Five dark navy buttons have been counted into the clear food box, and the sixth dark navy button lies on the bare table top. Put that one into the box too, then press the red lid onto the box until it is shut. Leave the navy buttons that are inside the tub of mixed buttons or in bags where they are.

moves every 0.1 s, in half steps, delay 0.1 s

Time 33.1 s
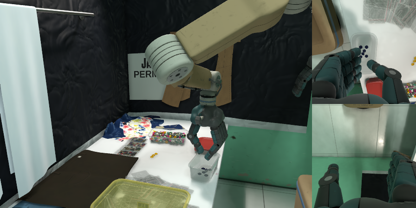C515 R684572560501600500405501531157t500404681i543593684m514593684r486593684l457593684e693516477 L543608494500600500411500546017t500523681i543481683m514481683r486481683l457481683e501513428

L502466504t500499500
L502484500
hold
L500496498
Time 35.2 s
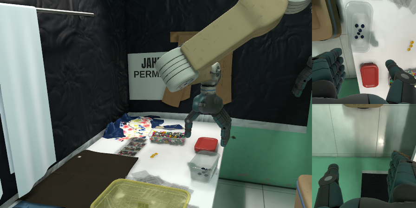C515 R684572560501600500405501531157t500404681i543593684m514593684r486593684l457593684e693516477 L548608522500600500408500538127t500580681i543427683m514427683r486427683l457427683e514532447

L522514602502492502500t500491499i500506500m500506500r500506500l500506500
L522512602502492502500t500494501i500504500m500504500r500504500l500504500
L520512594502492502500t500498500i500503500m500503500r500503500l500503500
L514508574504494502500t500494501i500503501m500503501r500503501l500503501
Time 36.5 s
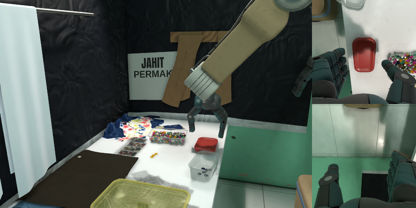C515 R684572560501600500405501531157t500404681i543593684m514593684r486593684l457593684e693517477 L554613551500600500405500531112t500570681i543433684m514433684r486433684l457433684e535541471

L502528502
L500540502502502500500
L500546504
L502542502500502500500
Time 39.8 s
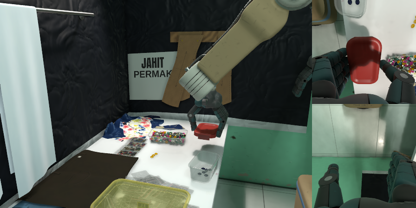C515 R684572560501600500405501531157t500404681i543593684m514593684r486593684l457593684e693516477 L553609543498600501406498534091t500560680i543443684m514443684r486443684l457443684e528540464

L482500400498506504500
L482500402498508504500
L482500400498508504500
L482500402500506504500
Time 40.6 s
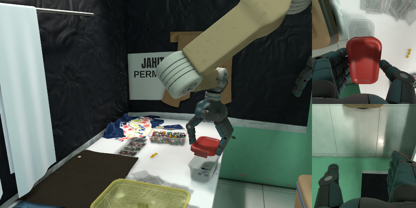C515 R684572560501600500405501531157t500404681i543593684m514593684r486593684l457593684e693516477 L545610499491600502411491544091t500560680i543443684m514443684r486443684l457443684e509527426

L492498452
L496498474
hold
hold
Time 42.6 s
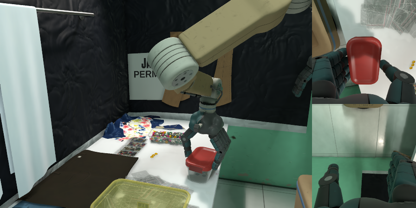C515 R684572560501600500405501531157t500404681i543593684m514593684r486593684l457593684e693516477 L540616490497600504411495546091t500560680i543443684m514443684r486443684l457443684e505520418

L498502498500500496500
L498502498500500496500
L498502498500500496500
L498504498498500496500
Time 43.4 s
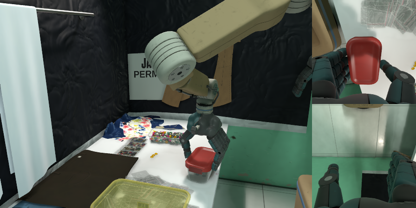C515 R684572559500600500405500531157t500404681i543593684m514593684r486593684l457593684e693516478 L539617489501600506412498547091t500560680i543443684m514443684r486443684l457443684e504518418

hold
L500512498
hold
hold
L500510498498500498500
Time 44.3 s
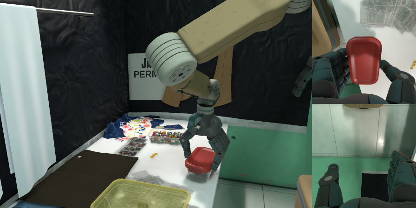C515 R684572560501600500405501531157t500404681i543593684m514593684r486593684l457593684e693516478 L539617489499600507411496546091t500560680i543443684m514443684r486443684l457443684e505519417

L502498498498500502500
L500496498500500504500
L500494498
L498494498
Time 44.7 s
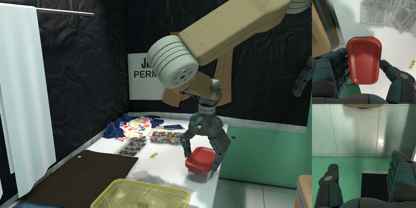C515 R684572560501600500405501531157t500404681i543593684m514593684r486593684l457593684e693516477 L539617489496600508412493546091t500560680i543443684m514443684r486443684l457443684e506520416

L498494500
L498496500500500502500
hold
hold
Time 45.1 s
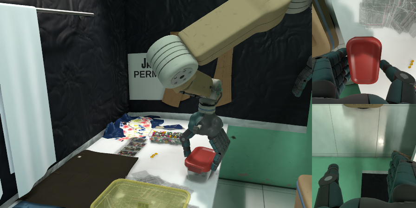C515 R684572560501600500405501531157t500404681i543593684m514593684r486593684l457593684e693516477 L539617490496600508412493546091t500560680i543443684m514443684r486443684l457443684e506520416

hold
hold
L502496498500500498500
L500496500
hold
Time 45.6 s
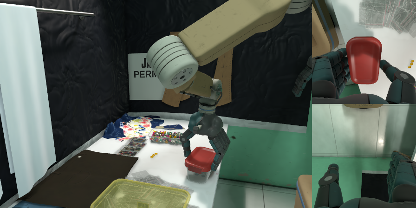C515 R684572560501600500405501531157t500404681i543593684m514593684r486593684l457593684e693516477 L539617490496600508412493546091t500560680i543443684m514443684r486443684l457443684e505520417

L500498500500500498500
L500498498
hold
L500496498498500500500
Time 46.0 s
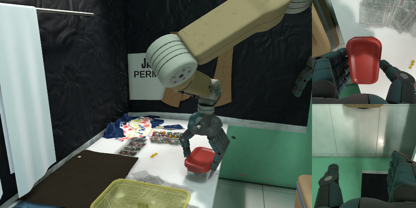C515 R684572560501600500405501531157t500404681i543593684m514593684r486593684l457593684e693516477 L539617490497600507411494546091t500560680i543443684m514443684r486443684l457443684e505519417

L500496500498500498500
hold
L500498498
L500498498500500498500
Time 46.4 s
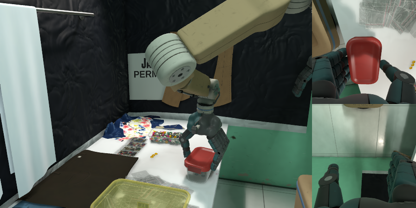C515 R684572560501600500405501531157t500404681i543593684m514593684r486593684l457593684e693516477 L539617490498600506411496546091t500560680i543443684m514443684r486443684l457443684e505519418

hold
hold
hold
L498498498500500498500
hold
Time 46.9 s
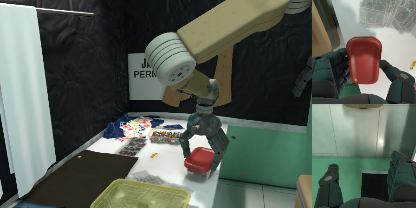C515 R684572560501600500405501531157t500404681i543593684m514593684r486593684l457593684e693516477 L539617490499600506411497546091t500560680i543443684m514443684r486443684l457443684e504518418

hold
L500496500498500500500
L500496500498500498500
hold
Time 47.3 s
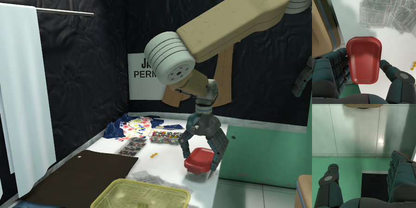C515 R684572560501600500405501531157t500404681i543593684m514593684r486593684l457593684e693516477 L538617490500600505411498546091t500560680i543443684m514443684r486443684l457443684e504518418

hold
hold
L500498498500500498500
hold
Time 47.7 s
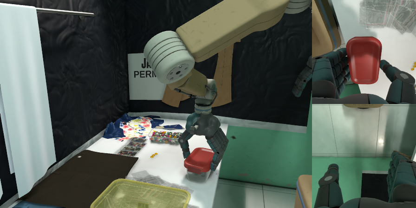C515 R684572560501600500405501531157t500404681i543593684m514593684r486593684l457593684e693516477 L538618490502600505411499546091t500560680i543443684m514443684r486443684l457443684e504517419

hold
L500496500498500498500
hold
L498498500
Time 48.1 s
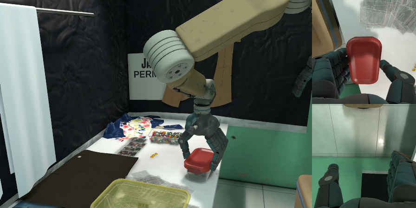C515 R684572560501600500405501531157t500404681i543593684m514593684r486593684l457593684e693516477 L538618490503600504411501546091t500560680i543443684m514443684r486443684l457443684e503517420

L500500498500500498500
hold
L500498498500500498500
L500500500
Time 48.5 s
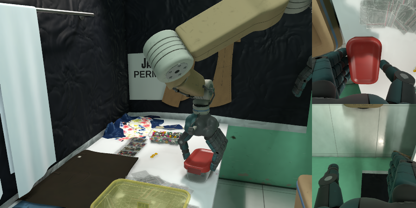C515 R684572560501600500405501531157t500404681i543593684m514593684r486593684l457593684e693516477 L538618490505600504411502546091t500560680i543443684m514443684r486443684l457443684e503516420

L500502500
hold
hold
hold
L500508498
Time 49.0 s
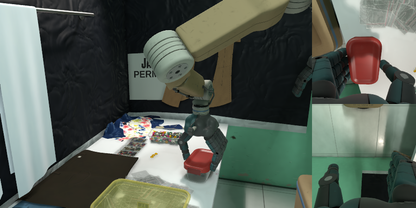C515 R684572560501600500405501531157t500404681i543593684m514593684r486593684l457593684e693516477 L538619490505600504411502546091t500560680i543443684m514443684r486443684l457443684e503517420

L500516498
L500522498
L500526498
hold
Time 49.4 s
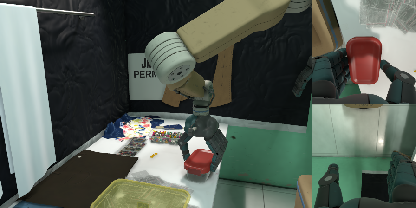C515 R684572559500600500405500531157t500404681i543593684m514593684r486593684l457593684e693516478 L538619490504600504412502547091t500561680i543444683m514444683r486444683l457444683e504519419

L498526498
hold
hold
L498516498
L498506498
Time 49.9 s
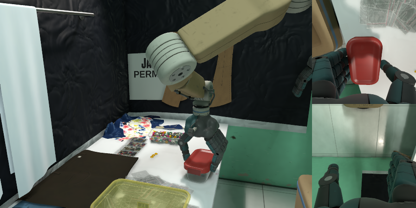C515 R684572559501600500405501531157t500404681i543593684m514593684r486593684l457593684e693515478 L538619490505600504412502547091t500561679i543444683m514444683r486444683l457444683e504518420

L498496498
L498488498
L500488498
hold
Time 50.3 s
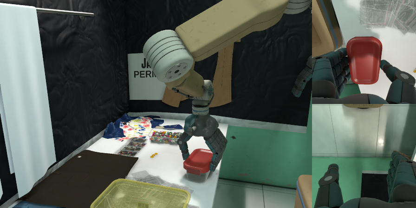C515 R684572560501600500405501531157t500404681i543593684m514593684r486593684l457593684e693516478 L538618490505600504411503546091t500561680i543444683m514444683r486444683l457444683e503516420

L502492498
hold
hold
hold
L500500498
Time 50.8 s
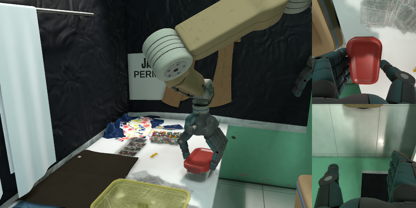C515 R684571560501600500405501531157t500404681i543593684m514593684r486593684l457593684e693516477 L538618490505600504411503546091t500561680i543444683m514444683r486444683l457444683e503516420

L500504498
L500504498
hold
L500498500
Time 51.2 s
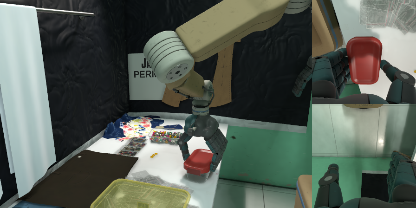C515 R684572560501600500405501531157t500404681i543593684m514593684r486593684l457593684e693516477 L538619490505600504411502546091t500561680i543444683m514444683r486444683l457444683e504517419

Lt500475499i500511500m500511500r500511500l500511500
Lt500492500i500504500m500504500r500504500l500504500
Lt500501500i500499500m500499500r500499500l500499500
Lt500501500i500499500m500499500r500499500l500499500
Lt500502500i500498500m500498500r500498500l500498500
Lt500502500i500498500m500498500r500498500l500498500
Lt500505500i500494500m500494500r500494500l500494500
Lt500511500i500490500m500490500r500490500l500490500
Lt500513501i500487500m500487500r500487500l500487500
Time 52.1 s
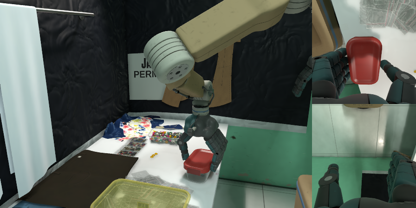C515 R684572560501600500405501531157t500404681i543593684m514593684r486593684l457593684e693516477 L538619490505600504411502546099t500564679i543440683m514440683r486440683l457440683e504517420

Lt500510501
hold
Lt500502500
hold
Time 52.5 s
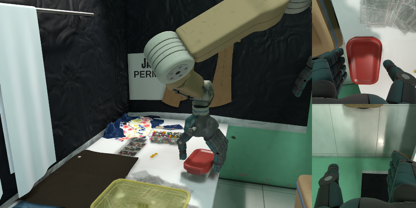C515 R684572560501600500405501531157t500404681i543593684m514593684r486593684l457593684e693516477 L538619490505600504411503546123t500576680i543427683m514427683r486427683l457427683e504517420

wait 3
L500472498t500505500i500494500m500494500r500494500l500494500
L500446498t500511500i500489500m500489500r500489500l500489500
L500424500t500516500i500489501m500489501r500489501l500489501
L498416500t500513501i500484500m500484500r500484500l500484500
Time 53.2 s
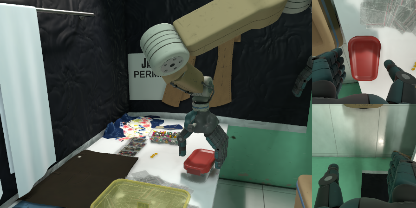C515 R684572560501600500405501531157t500404681i543593684m514593684r486593684l457593684e693516477 L538614490505600504411502546131t500580680i543423684m514423684r486423684l457423684e500510422

L498426500
L500444498t500504501
L500466498t500505500
hold
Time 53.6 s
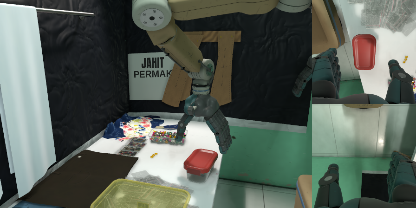C515 R684572560501600500405501531157t500404681i543593684m514593684r486593684l457593684e693516477 L538599490505600503411503546157t500593681i543407684m514407684r486407684l457407684e494479439

hold
hold
L500494498
hold
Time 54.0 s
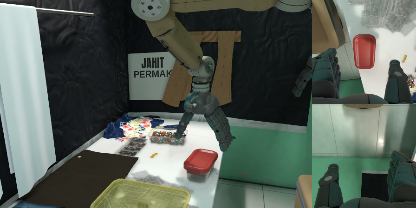C515 R684572560501600500405501531157t500404681i543593684m514593684r486593684l457593684e693516477 L538598490505600503411503546157t500597680i543406684m514406684r486406684l457406684e494478439

hold
hold
hold
hold
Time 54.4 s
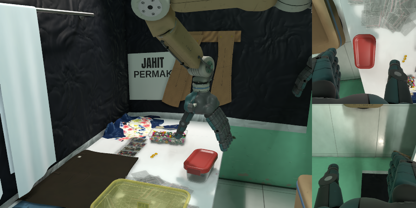C515 R684572560501600500405501531157t500404681i543593684m514593684r486593684l457593684e693516477 L538598490505600503412503546157t500597680i543406684m514406684r486406684l457406684e494478440

hold
hold
hold
hold
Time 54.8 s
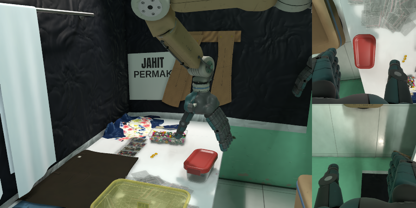C515 R684572560501600500405501531157t500404681i543593684m514593684r486593684l457593684e693516477 L538598490505600503412503546157t500597680i543406684m514406684r486406684l457406684e494478440

done
